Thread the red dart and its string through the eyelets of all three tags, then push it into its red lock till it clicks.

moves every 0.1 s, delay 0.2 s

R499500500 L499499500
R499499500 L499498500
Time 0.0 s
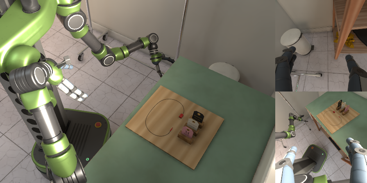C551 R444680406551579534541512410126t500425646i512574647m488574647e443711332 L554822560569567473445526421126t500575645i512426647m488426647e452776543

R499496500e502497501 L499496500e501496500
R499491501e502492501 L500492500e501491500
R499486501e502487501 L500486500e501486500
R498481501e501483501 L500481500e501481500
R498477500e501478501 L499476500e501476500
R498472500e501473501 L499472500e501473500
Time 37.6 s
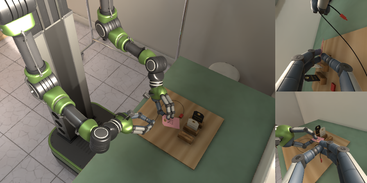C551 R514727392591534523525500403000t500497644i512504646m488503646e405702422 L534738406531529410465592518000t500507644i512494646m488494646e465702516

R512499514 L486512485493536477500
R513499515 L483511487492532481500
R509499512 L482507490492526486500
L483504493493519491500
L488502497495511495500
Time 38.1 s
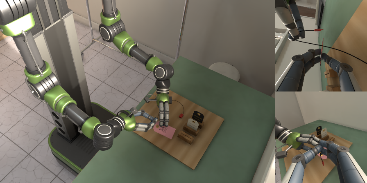C551 R518727396591534523525500403000t500497644i512504646m488503646e406702422 L528743400491516402504599516000t500507644i512494646m488494646e471702510

hold
hold
hold
hold
hold
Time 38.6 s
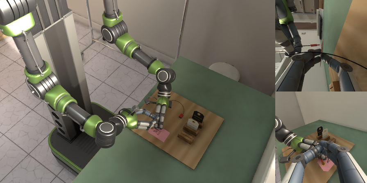C551 R519727397591534523525500403000t500497644i512504646m488503646e405702422 L524744398480512403512599509000t500507644i512494646m488494646e472702509

hold
hold
hold
hold
hold
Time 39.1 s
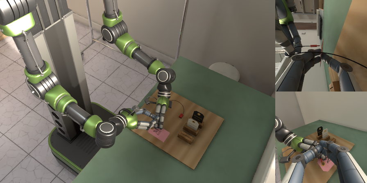C551 R519727397591534523525500403000t500497644i512504646m488503646e405702422 L524744398480512403512599509000t500507644i512494646m488494646e472702509

hold
hold
hold
L500499502t500491496m500510495
L500498503
L500498504
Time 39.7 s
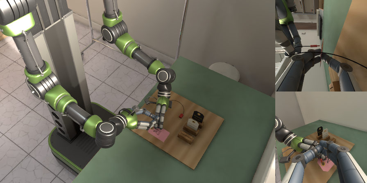C551 R519727397591534523525500403000t500497644i512504646m488503646e405702422 L524744398480512403512599510000t500507644i512494646m488494646e472702509

L500498504
L500498504
hold
hold
hold
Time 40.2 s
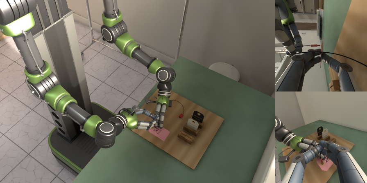C551 R519727397591534523525500403000t500497644i512504646m488503646e405702422 L525744400480512403512599510000t500507644i512494646m488494646e472702510

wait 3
L500499500500501500500
L500498500
L500495500
L499492500
L499490500499500501500
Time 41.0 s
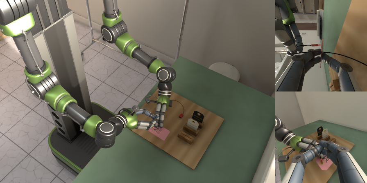C551 R519727397591534523525500403000t500497644i512504646m488503646e405702422 L525743400479512403512599509000t500507644i512494646m488494646e472702509

L499489500499501503500
L500487500498501507500
L501485500497502510500
L503485501497502510500
L504486502497503508500
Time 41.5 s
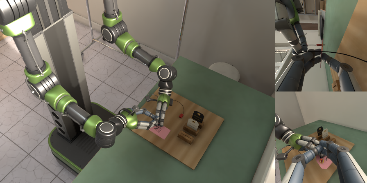C551 R519727397591534523525500403000t500497644i512504646m488503646e405702422 L525740400478510403509599509000t500507644i512494646m488494646e472702509

L506487504498502507500
L506487504498502506500
L505491503
hold
hold
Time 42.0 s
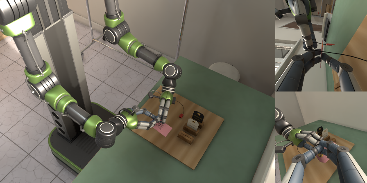C551 R519727397591534523525500403000t500497644i512504646m488503646e405702422 L527734400474504403497600505000t500507644i512494646m488494646e475701507

hold
hold
hold
hold
hold
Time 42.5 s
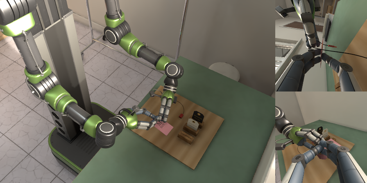C551 R519727397591534523525500403000t500497644i512504646m488503646e405702422 L527733400474503404496600505000t500507644i512494646m488494646e476701507

hold
Rt500505497i500496497m500496497
Rt500495500i500504500m500504500
Rt500488502i500510501m500511501
Rt500487502i500511501m500511501
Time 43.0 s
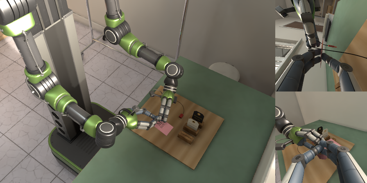C551 R519727397591534523525500403000t500497644i512504646m488504645e405702422 L527733400474503404496600505000t500507644i512494646m488494646e476701507

Rt500489502i500510501
Rt500495500i500504500
Rt500499500
hold
R495499499
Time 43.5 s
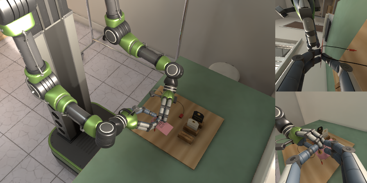C551 R519727397591534523525500403014t500483646i512516647m488515646e405702422 L527733400474503404496600505000t500507644i512494646m488494646e476701507

R490499498
R482501498
R475505498
R473510498
R475516498
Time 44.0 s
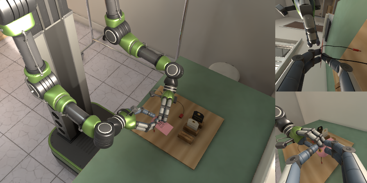C551 R515727396591534523525500403014t500484645i512515646m488515646e403702424 L527734400474503404496600505000t500507644i512494646m488494646e476701507

R482523499 L499500501495500501500
R490528500 L499500500490500502500
R498528501 L499501500486500502500
R503525501 L500501500485499502500i500509496m500509496
R508517501 L500500501488499502500
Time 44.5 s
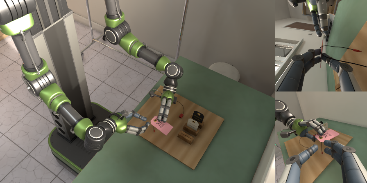C551 R508735396591534523525500403014t500484645i512515646m488515646e401702426 L527733400474497404495600499000t500507644i512494646m488494646e476701507

R511510501
R509504501
hold
hold
R500499501501500500500
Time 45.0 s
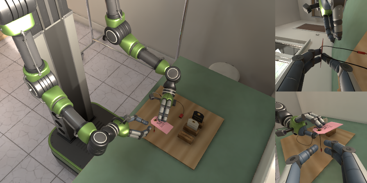C551 R511741396591534523525500403014t500484645i512515646m488515646e404702424 L527733400474485404493599486000t500507644i512494646m488494646e477701507

hold
hold
hold
hold
R506499503501501502500
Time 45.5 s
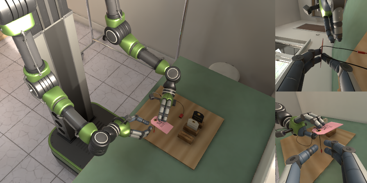C551 R511741396591534524525501403014t500484645i512515646m488515646e404702423 L527733400475485404493599486000t500507644i512494646m488494646e477701507

R513499506502502503500
R517500507
R517502507501501502500
R513503506
R510503504
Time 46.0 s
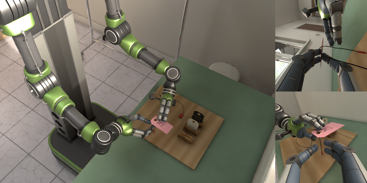C551 R515741397591536523523503403014t500484645i512515646m488515646e405702422 L527733400475485404493599486000t500507644i512494646m488494646e477701507

hold
hold
hold
Rt500504500i500496500m500496500
Rt500505500
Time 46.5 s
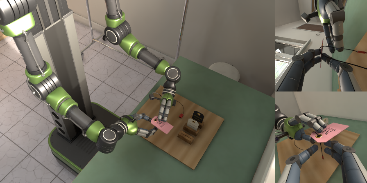C551 R519742398590536523523503403014t500484645i512515646m488515646e407702421 L527733400475485404493599486000t500507644i512494646m488494646e477701507

Rt500505500i500496500m500495500
Rt500505500i500495500m500495500
Rt500505500i500495500m500495500
Rt500505500i500495500m500495500
Rt500504500i500495500m500495500
Rt500505500i500495500m500495500
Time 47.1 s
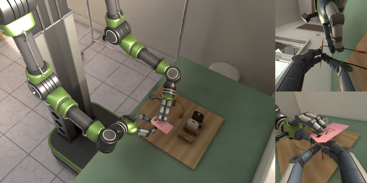C551 R519742398590536523523503403000t500491646i512509647m488508647e407702421 L527733400475485404493599486000t500507644i512494646m488494646e477701507

Rt500505500i500495500m500495500
Rt500505500i500495500m500494500
Rt500505498i500497499m500496498
Rt500510495i500492497m500491496
R500498501t500516492i500488494m500487494
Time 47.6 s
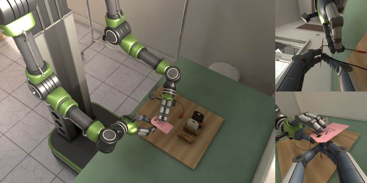C551 R519742398590536523523503403000t500495647i512504648m488505648e407702421 L527733400475485404493599486000t500507644i512494646m488494646e477701507

R500496501t500516492i500488494m500487494
R499493501
hold
R499496500
hold
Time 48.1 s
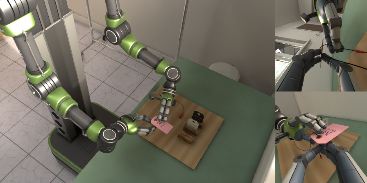C551 R519741398590536523523503403000t500497646i512503647m488503647e406702421 L527733400475485404493599486000t500507644i512494646m488494646e477701507

hold
hold
R499499501
hold
hold
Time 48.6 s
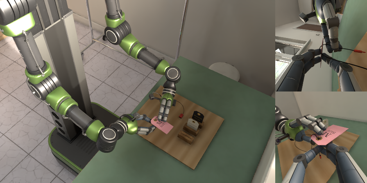C551 R519740398590536523523503403000t500497646i512503647m488503647e406702421 L527733400475485404493599486000t500507644i512494646m488494646e477701507

hold
hold
R497499496 L499498508500501494500
R494499491 L500498517500502489500
R491499487 L500500525501504483500
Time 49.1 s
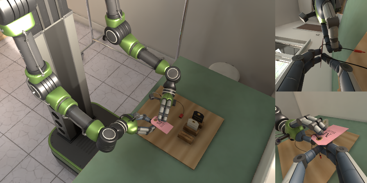C551 R519740398590536523523503403000t500497646i512503647m488503647e406702421 L527733400474485405493599486000t500507644i512494646m488494646e476701507

R489499485 L500503529503505479500
R490496486 L502509531505506476500
R492493489 L503514532508506473500
R495488493499500499500 L503518533509506472500
R497484497 L503519533511506471500
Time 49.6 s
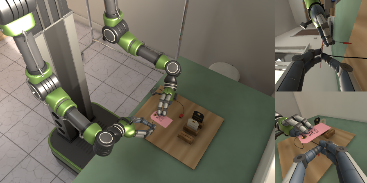C551 R515739393590536523523503403000t500497646i512503647m488503647e407702421 L528735410466495406517598489000t500507644i512494646m488494646e472702511

R498482499498499498500 L503520533515503476500
R498481500 L503520532519500481500
R499480501 L503520531522497486500
R499480501499499499500 L503518527523495490500
R500481501499499498500 L502516519522492495500
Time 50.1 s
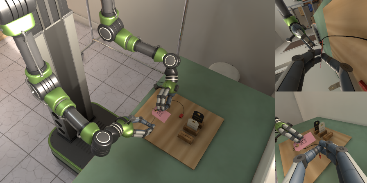C551 R514733392591535523524501403000t500497646i512503647m488503647e406702421 L529744423465525410548588505000t500507644i512494646m488494646e465702515

R500484500 L502512511519491499500t500493497i500508497m500506498
R499489500 L501508505513492501500t500498499i500503499m500502499
Lt500501500i500499500m500499500
Lt500502500i500498500m500498500
Lt500503500i500496500m500497500
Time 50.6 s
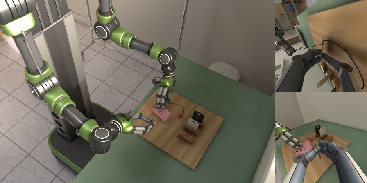C551 R514727392591534523525500403000t500497646i512503647m488503647e406702421 L531750429475549416551580532000t500508644i512494646m488494646e463702516

Lt500504500i500496500m500496500
Lt500506500i500494500m500494500
hold
Lt500503500i500496500m500496500
Lt500501501
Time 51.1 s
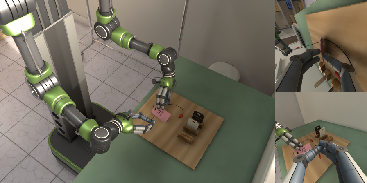C551 R514727392591534523525500403000t500497646i512503647m488503647e406702422 L531750429476550417550580533006t500513645i512489646m488490646e463702516

Lt500501501
hold
hold
L501500502
L503500505
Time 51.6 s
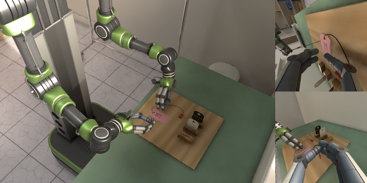C551 R514727392591534523525500403000t500497646i512503647m488503647e406702422 L531750429476550417550580533013t500516645i512485646m488486646e463702516

L508499509m500499500
L511497512
L513493514
L513488514499499500500
L513483510495493504500
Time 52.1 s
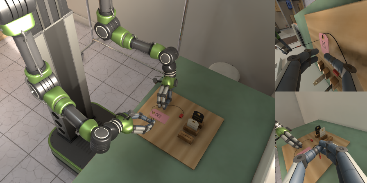C551 R514727392591534523525500403000t500497646i512503647m488503647e406702422 L533750432476550417550580533014t500516646i512485646m488485646e464702516

L512481506489485508500
L509482500483477514500
L507484496479471518500
L506485493477468522500
L506487491476467524500
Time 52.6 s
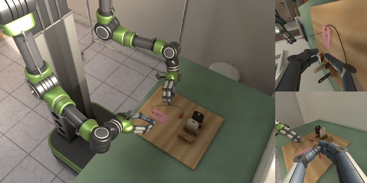C551 R514727392591534523525500403000t500497646i512503647m488503647e406702422 L538743434486538409537588531014t500516646i512485646m488485646e461701517

L505488490476468527500
L505490489477469528500
L505492488477470530500
L504494487478471531500
L504496486478472533500
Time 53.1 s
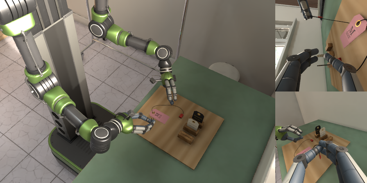C551 R514727392591534523525500403000t500497646i512503647m488503647e406702422 L542738430520508402495600508014t500516646i512485646m488485646e454701520

L504497486479473534500
L504499485480475535500
L504500485480476536500
L504502484480477537500
L504504483481477537500
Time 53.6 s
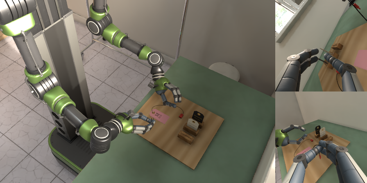C551 R514727392591534523525500403000t500497646i512503647m488503647e406702421 L544736424554499416455585471014t500516646i512485646m488485646e453700524

L504505482481478538500
L504506482482479539500
L505506481482480540500
L505507481482481539500
L505506483484483536500
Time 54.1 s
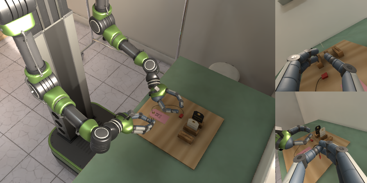C551 R514727392591534523525500403000t500497646i512503647m488503647e406702421 L547738417575514435436543436014t500516646i512485646m488485646e458701523

L504506486486486531500
L502504491491491522500
L500502495495495512500
hold
hold
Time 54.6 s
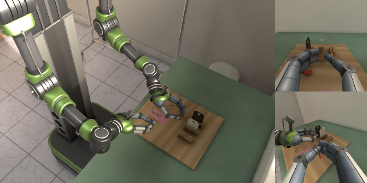C551 R514727392591534523525500403000t500497646i512503647m488503647e406702422 L549741412576536446441502419014t500516646i512485646m488485646e462701520

hold
hold
L507503496
L514506492
L520509488
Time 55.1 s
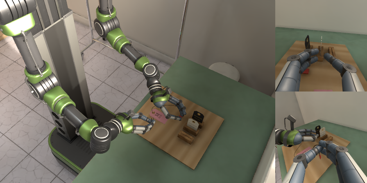C551 R514727392591534523525500403000t500497646i512503647m488503647e406702422 L549742411575537446442500419014t500516646i512485646m488485646e462701519

L521509487
L518508488499500501500
L514506491t500496500i500503500m500503500
Lt500495500i500504500m500504500
L503501498500500500500t500495500
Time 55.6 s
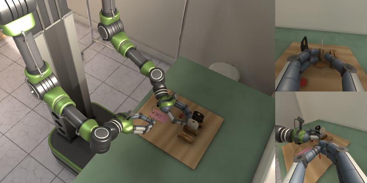C551 R514727392591534523525500403000t500497646i512503647m488503647e406702422 L557745406575537446442500419013t500516646i512486646m488485646e469702512

Lt500495500i500504500m500504500
L500499500t500495500i500504500m500504500
Lt500495500i500504500m500504500
Lt500496500i500504500m500504500
Lt500500499i500504500m500504500
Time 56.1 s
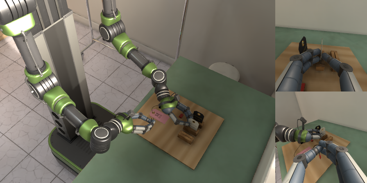C551 R514727392591534523525500403000t500497646i512503647m488503647e406702422 L558745406575537446442500419000t500508646i512491646m488491646e469702511

Lt500497499i500501500m500501500
L500495501t500492496i500504498m500504498
L499491501t500487494i500507496m500507496
L499485501t500486493i500509495m500508495
L498482502t500487494i500509496m500508496
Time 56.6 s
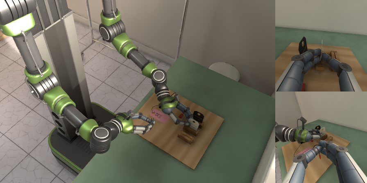C551 R514727392591534523525500403000t500497646i512503647m488503647e406702422 L558745405575537446442500419000t500507645i512492646m488493646e469702512

L494479505502500499500
L487479511504499499500i500510496
L476483520508498499500
L467489526512499497500
L467494524516507490500
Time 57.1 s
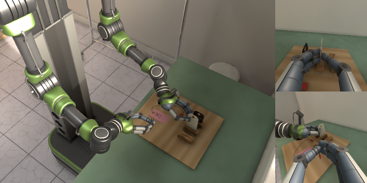C551 R514727392591534523525500403000t500497646i512503647m488503647e406702422 L555738408576539448442503418000t500506645i512492646m488493646e466702516

L473496516519517483500
L482498507522525477500
L487498500523529475500
L489498497523531473500
L489498496523532473500
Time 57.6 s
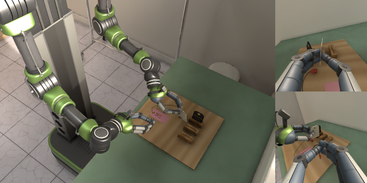C551 R514727392591534523525500403000t500497646i512503647m488503647e406702422 L545736414574537444433531433000t500506645i512493646m488493646e460701522

R499499501 L489498496523533474500
L489497496523532474500
L489497495523532474500
L489498495522532473500
L490502492517533472500
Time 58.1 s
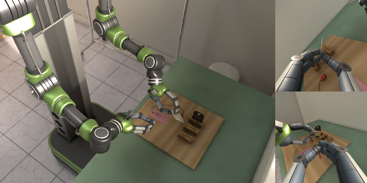C551 R514727392591534523525500403000t500497646i512503647m488503647e406702422 L541735412557533425433571480000t500506645i512493646m488493646e461701520

L489506490509534472500
L489510487502536473500
R500499502 L489512486497538473500
R504499506 L489513485495539473500
R508500510 L488513484494538473500
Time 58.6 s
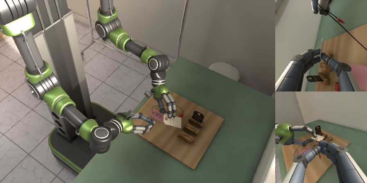C551 R514727392591534523525500403000t500497646i512503647m488503647e406702422 L536737407527528408469593519000t500506645i512493646m488493646e465702516

R511500514 L485512485492536476500
R512500515 L482511487491532480500
R508499511 L482508490492525486500
R504499507 L484505493493518491500
L488502497496511495500
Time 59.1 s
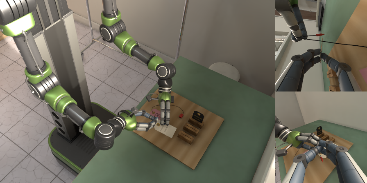C551 R518727396591534523525500403000t500497646i512503647m488503647e406702422 L529742400488514402507599514000t500506645i512493646m488493646e471702510

L493500499
hold
hold
Lt500489495i500510495
hold
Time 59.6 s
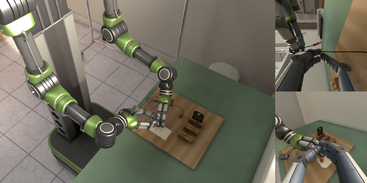C551 R519727397591534523525500403000t500497646i512503647m488503647e406702422 L526742400480512403512599509000t500506645i512493646m488493646e472702509

hold
hold
hold
hold
hold
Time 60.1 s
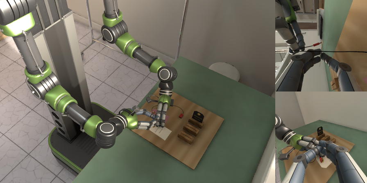C551 R519727397591534523525500403000t500497646i512503647m488503647e406702422 L526742400480512403512599509000t500506645i512493646m488493646e472702509

L497501500
L496502500
L494503500
L494502501
L495502501
